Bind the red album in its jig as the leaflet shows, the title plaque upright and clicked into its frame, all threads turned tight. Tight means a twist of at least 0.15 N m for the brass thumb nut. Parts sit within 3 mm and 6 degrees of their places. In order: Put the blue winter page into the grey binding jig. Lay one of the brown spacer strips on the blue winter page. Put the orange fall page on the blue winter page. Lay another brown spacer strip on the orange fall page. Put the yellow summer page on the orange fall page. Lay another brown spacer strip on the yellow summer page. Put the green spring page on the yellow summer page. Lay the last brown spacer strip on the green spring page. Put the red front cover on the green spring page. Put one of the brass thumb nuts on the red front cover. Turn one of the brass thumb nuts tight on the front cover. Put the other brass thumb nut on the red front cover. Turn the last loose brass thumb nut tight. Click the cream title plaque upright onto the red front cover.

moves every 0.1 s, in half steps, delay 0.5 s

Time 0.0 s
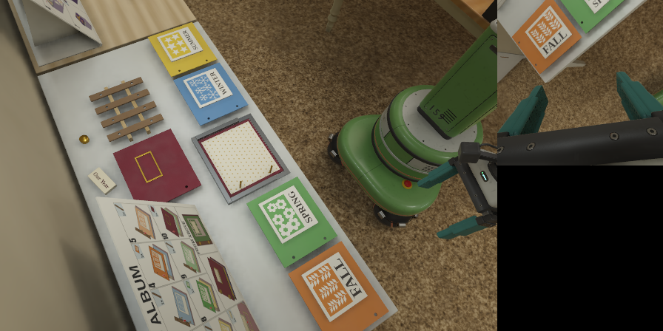C565 R593642293464592486497514599094e684620333

hold
B500497500
B499488499
B497477498
B496466498
B495458497
B494452496
B494448496
B494447496
B494449496
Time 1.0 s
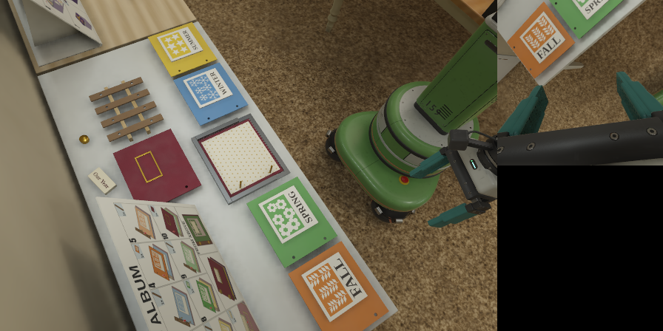C565 R590642300464592486498514599094e681620338

B494454497
B495462497
B497471498
B498482499
hold
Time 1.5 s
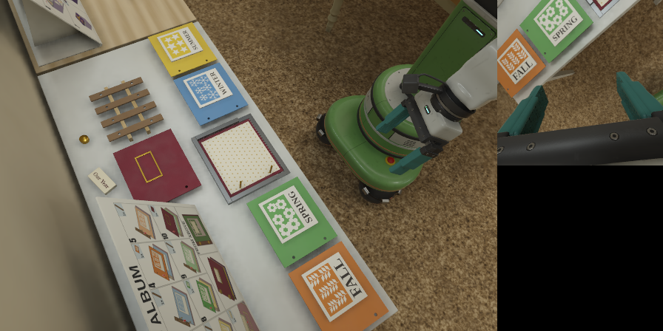C565 R577642327464592486499514599094e669620363

hold
hold
hold
hold
B500500500
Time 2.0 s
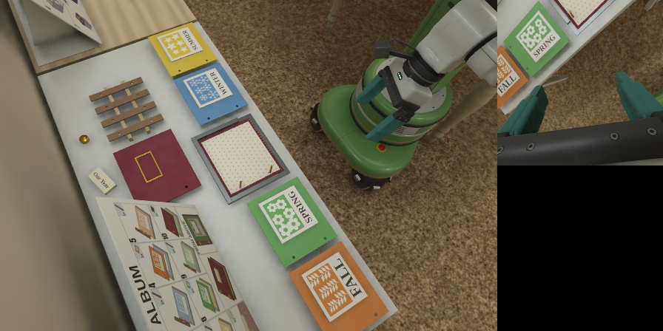C565 R569642343464592486500514599094e661620380

R500504500
R500514500e500516500
R500528500e499530498
R500540500e500542500
R500550500e500546506
R500550500e500546506
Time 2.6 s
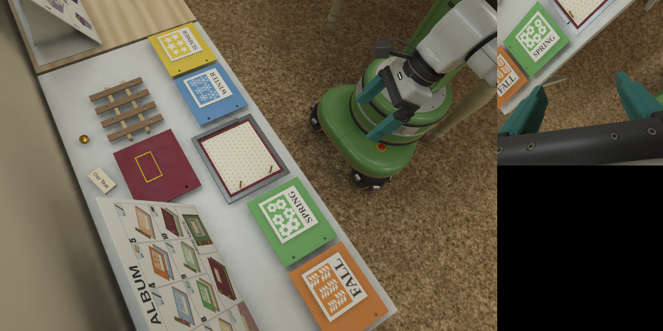C565 R569642343464592487500514599094e661620380

R501544502e501542502
R501540502e502540499
R500540500e500540500
R500538500e499540498
R500540500e499542498
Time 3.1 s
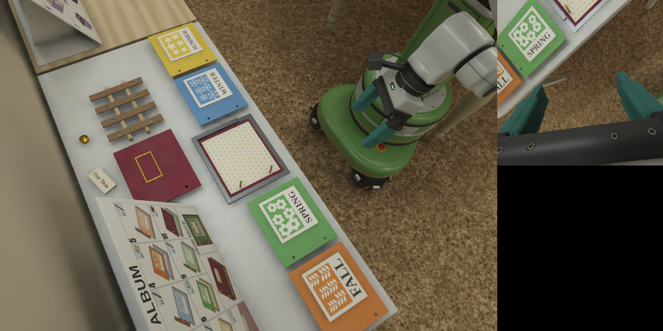C565 R569651342464592487500514599094e661628381

R500542500e500544500
R500542500e500542500
R500540500e500540500
R500538500e500540500
R500534500e501538498
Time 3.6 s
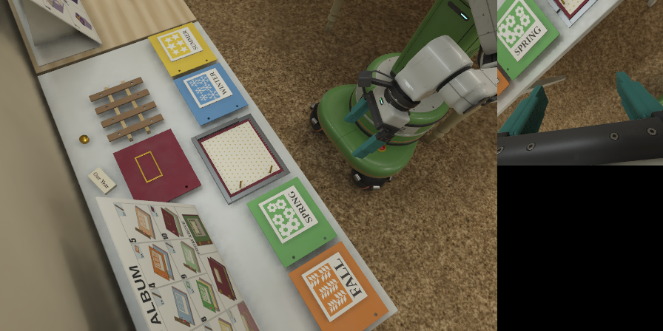C565 R569662343464592487500514599094e661639381

R500524500e502532491
R500512500
hold
hold
hold
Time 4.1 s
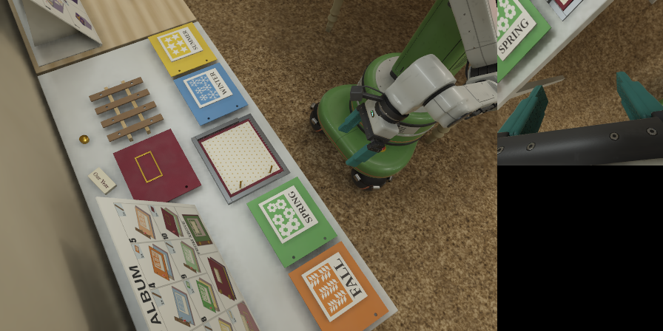C565 R569674342464592487500514599094e661650381

hold
R502500501496508499460
R502500501489518499460
R502500499485524500460
R501500498481528499460
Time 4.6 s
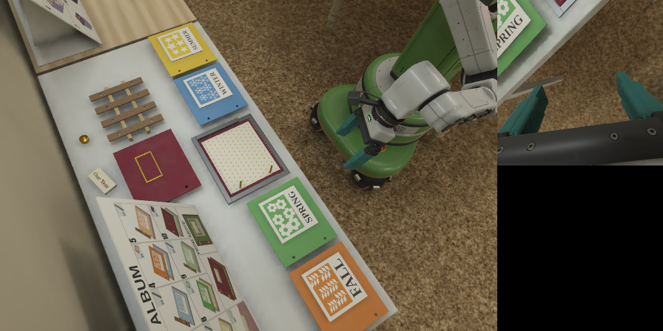C565 R569677342464592487500514599094e661654380

R502500499481532497460
R502498499481532497460
R500498500481532499460e520484505
R499498498479532498460
R499500498479532498465
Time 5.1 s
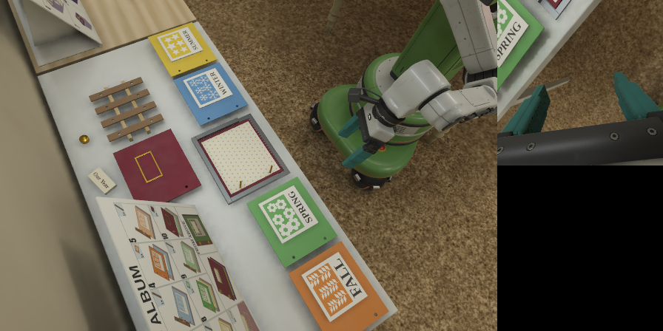C565 R570677342463591485511521597083e663654381

R498498499479530498500
R498498499480530495500
R496498499480532495500
R496498499478532496500
R498498499478530496500e515480502
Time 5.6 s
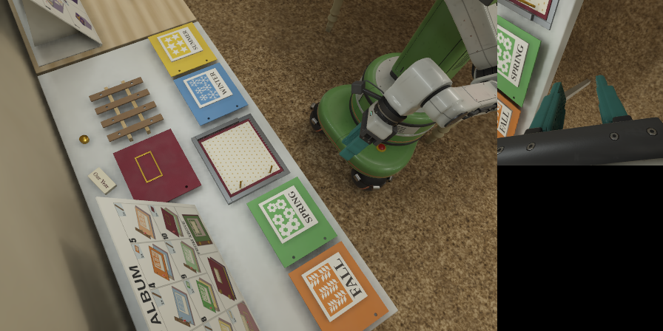C565 R570677342459589479539537584038e667650383

R496498499478530496500
R496496499478530496500
R496496499478530496500
R495496497478530496500
R493498498478530494500
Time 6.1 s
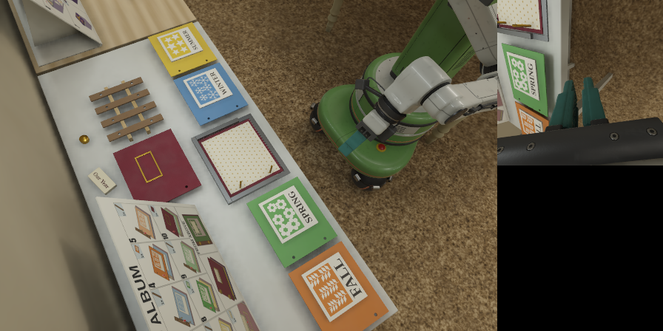C565 R569676342456586474562550561012e671647384

R494498500478528494500
R492496500478528494500
R493496498478528494500e509474489
R491496498478530494500
R492496500478528494500
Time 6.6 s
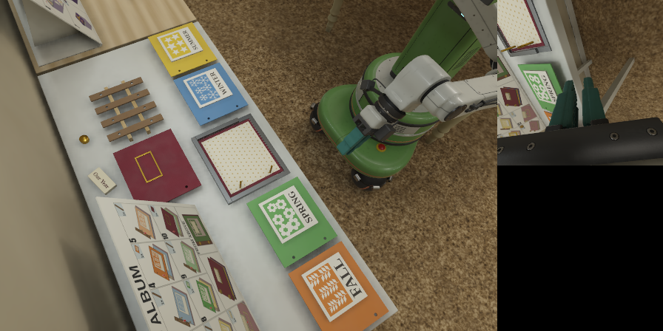C565 R568676341451582470577556530012e674642384

R492496500476528494500
R491496498475528492500
R491494498475528492500
R489496499475528492500
R489496499476526494500
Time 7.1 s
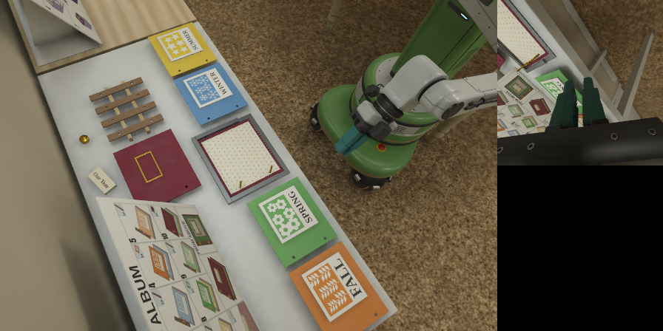C565 R566675341448578467584554496012e676636381

R487494499476526494500
R488494501475526492500
R487496499473526491500
R487494499473526493500
R485494500475526492500e497470480
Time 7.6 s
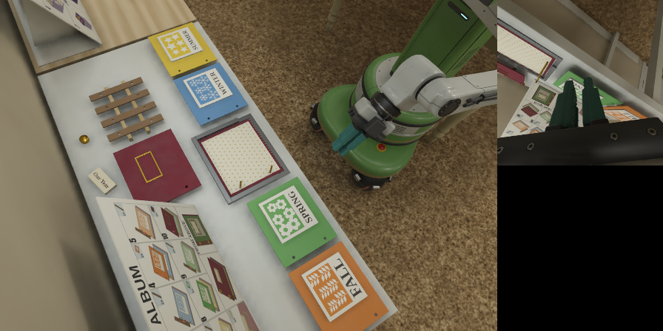C565 R563674341444574463582544462012e678631379

R484494500473526493500e494470479
R484494500473526493500e493476481
R484492500473524493500e491484484
R482492501473522491500e491488482
R480494501471522491500e488488480
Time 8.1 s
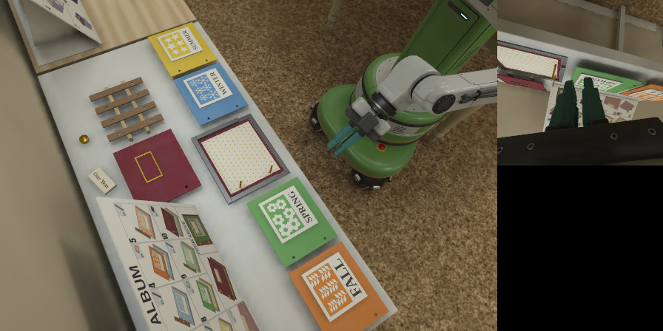C565 R560673340439569461571526435012e678625376

R480494501471524491500e489488482
R480492501471524493500e489488484
R476490503471522493500
R474492503469520492500
R474492503469520492500
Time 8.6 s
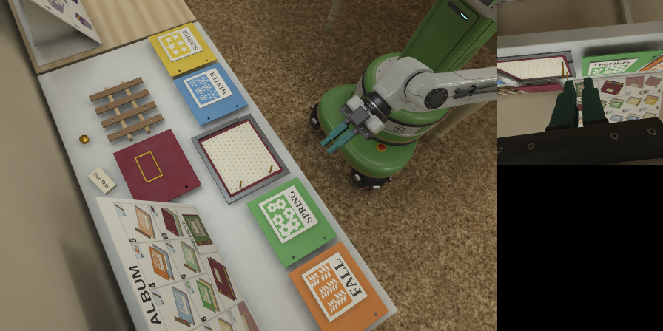C565 R555671340435563459555502417012e675619370

R472490504469520494500
R471490506469520494500
R467490509469520492500
R465490508469518492500
R463490508467516494500
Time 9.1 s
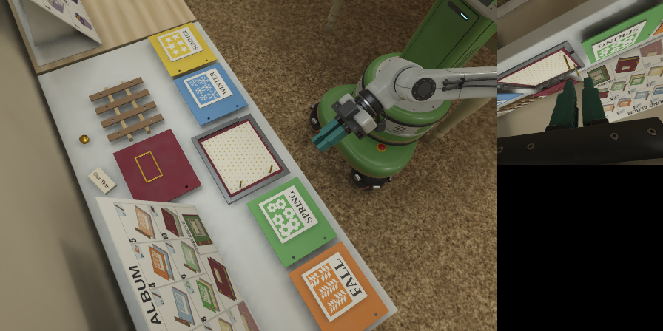C565 R549669341430556456536475410012e672617365

R461490511467516494500
R460490513467516493500
R459490516467516493500
R455490519467516493500
R454490521465514493500
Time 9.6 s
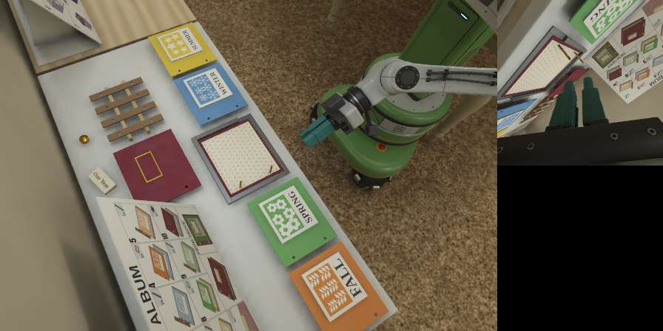C565 R541667342425548455517448417012e666618360

R451490526465514493500
R450490530467514493500
R449492535467514493500
R447494540466512491500e428514472
R446496546466512491500e420514474
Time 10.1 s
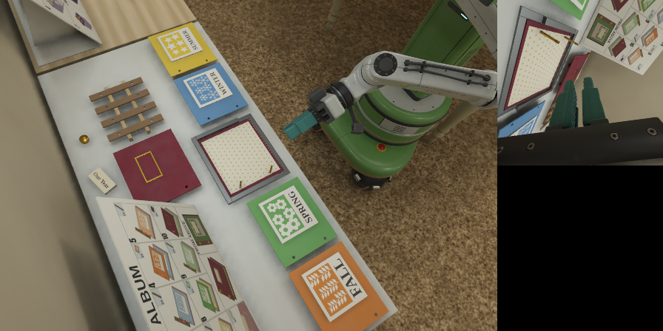C565 R530664346421539453501424435012e656622354

R448498552466512489500
R449502557467512486500
R450504566467512484500
R451508572468510482500
R455510579472510481500
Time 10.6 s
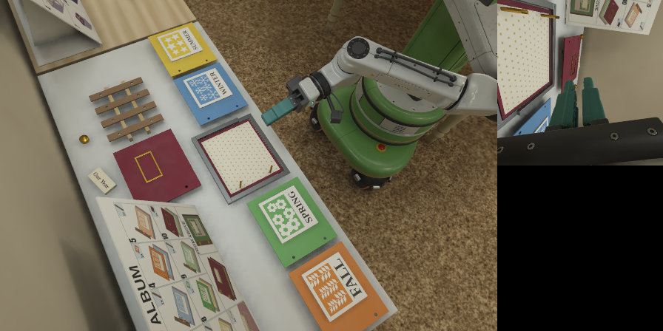C565 R516662354417529453488408463012e640627348

R463514577476508482500
R476518573483506484500
R500536568494502493500e447542525
R522554564504498507500e484562533
R539566558513494517500e517574541
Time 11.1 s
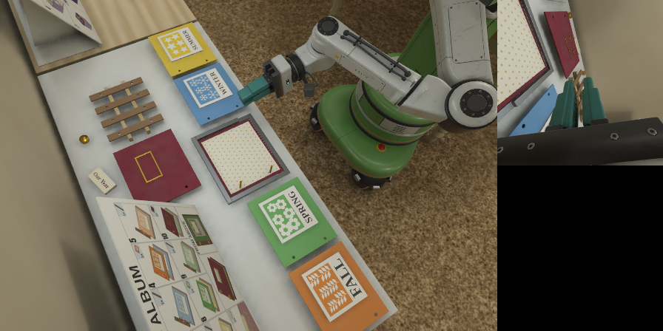C565 R502663371415526454473404495012e615631343

R547570549520492521500
R545564542521492523500
R539554535518494520500
R525532522510496512500
R508512508503498503500
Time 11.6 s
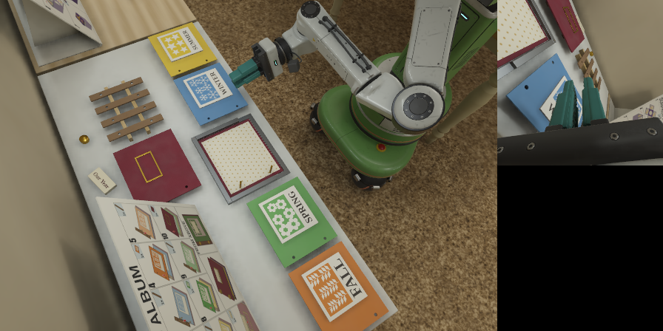C565 R499671390416528454466406506012e597641348

hold
hold
R482514488
R465524479499500502500
R465520479497498505500
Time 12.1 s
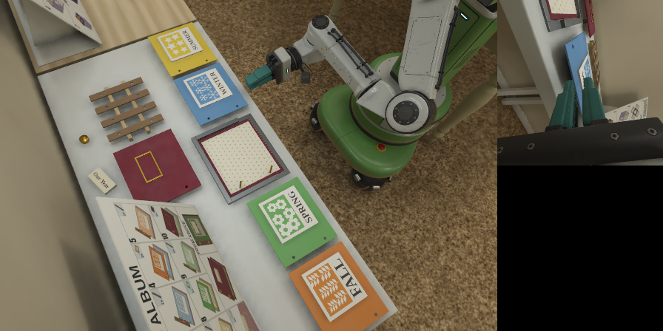C565 R510686400414520452482402490012e605656358

R475506486496500507500
R483498490494500510500
R485496492493500512500
R488496493493500512500
R490496494492500510500
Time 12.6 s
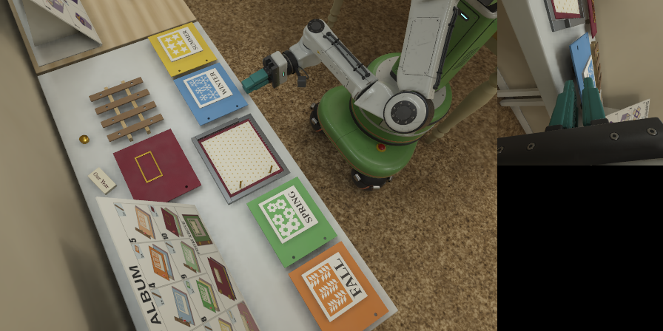C565 R506689398415520452483402490012e604656358

R495498497496500507500
hold
hold
R500500500500500500488
hold
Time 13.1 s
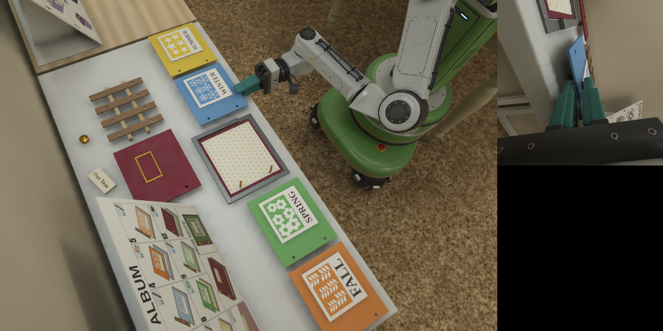C565 R501689395413509451492400495012e602658360

hold
hold
hold
hold
R501500502
hold
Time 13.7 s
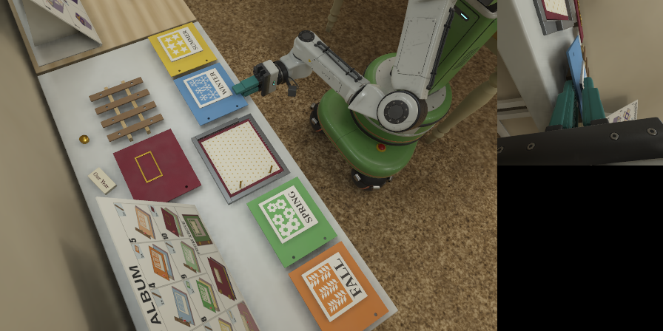C565 R500689394413505451496400497012e602658360

hold
R501470498
R506444490
R518444460
R531464431499500502500
R539480415
R540490412497500503500
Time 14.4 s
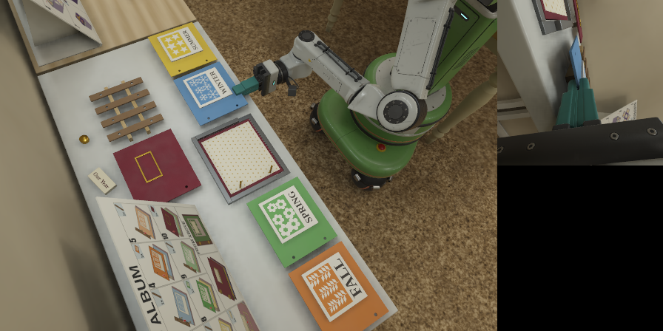C565 R500689394413504451496400498002e602658360

R540494410497500505500
R540494410
R542494410499498502500
R542496412499498502500e550442484
R540496412499500502500
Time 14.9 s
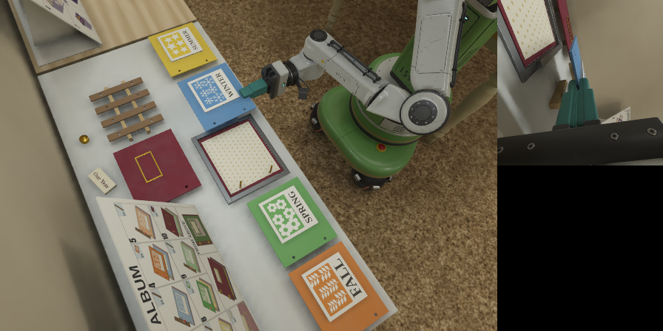C565 R506679382413505451496400497002e610646351

R536500420499500502500
R526514445
R513526473
R505520488
hold
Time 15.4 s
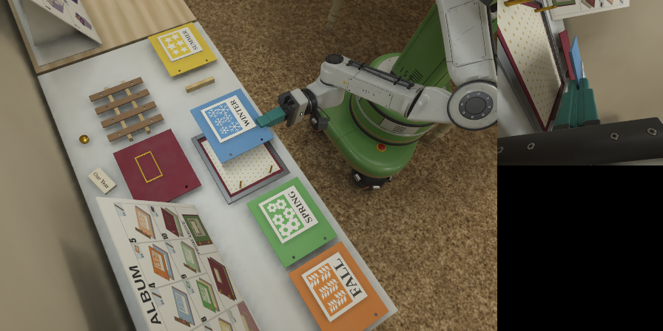C565 R516677358413501451499400499002e626630345

hold
hold
hold
R499506502
R498510501
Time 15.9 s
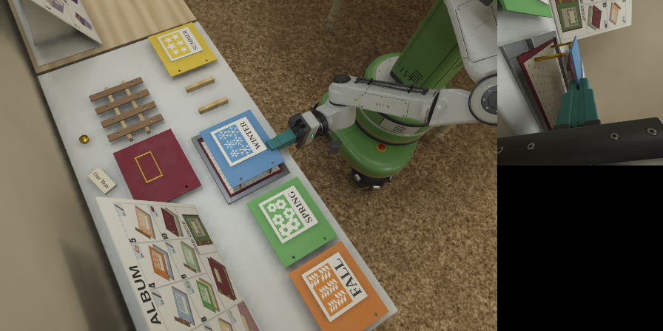C565 R522681345413500451500400500002e632626345

R498512501
R500514500
R500518500503500497500
R500520500506500492500
R500522500506500490500
R500522500506502490500e500498500
